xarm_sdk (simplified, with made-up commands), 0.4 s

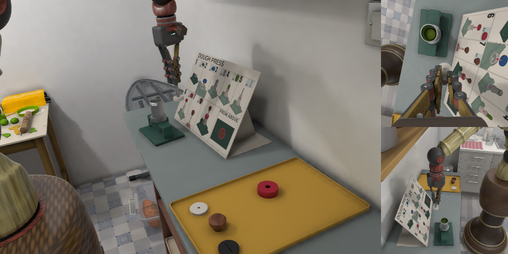R 550 455 229, 1 0 -100, 94 35 1, 10. Camera 260 -627 574, 26 86 -43, 94 -34 -11
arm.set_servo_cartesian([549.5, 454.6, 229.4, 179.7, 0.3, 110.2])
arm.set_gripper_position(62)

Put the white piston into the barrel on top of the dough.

arm.set_servo_cartesian([493.0, 516.3, 235.5, 180.0, -0.1, 118.7])
arm.set_gripper_position(2)
